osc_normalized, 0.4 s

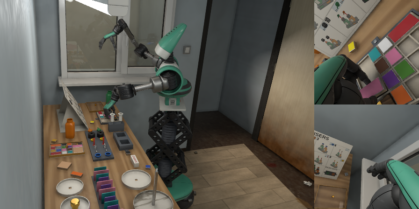R 500 -202 522, 0 0 -100, 100 -1 0, 96, tips 15 -12 123, 21 106 124, 4 106 125, -13 107 122, -28 104 102. L 434 21 37, -27 10 -96, -91 -37 21, 14, tips 15 -25 125, 16 -63 126, 6 -45 63, -11 -43 56, -22 -41 51. Base. Camera 170 1983 933, -4 -93 -36, -100 1 9

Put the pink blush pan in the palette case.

[0.000, 0.000, 0.000, 0.000, 0.000, 0.000, -1.00, 0.000, 0.000, 0.000, 0.000, 0.000, 0.000, 0.000, 0.000, 0.000, 0.000, 0.000, 0.000, 0.000, 0.000, 0.000, -0.011, -0.001, -0.008, 0.000, 0.000, 0.000, 1.00, 0.000, 0.000, 0.000, 0.000, 0.000, 0.000, 0.000, 0.000, 0.000, 0.000, 0.000, 0.000, 0.000, 0.000, 0.000, 0.000, 0.000, 0.000]
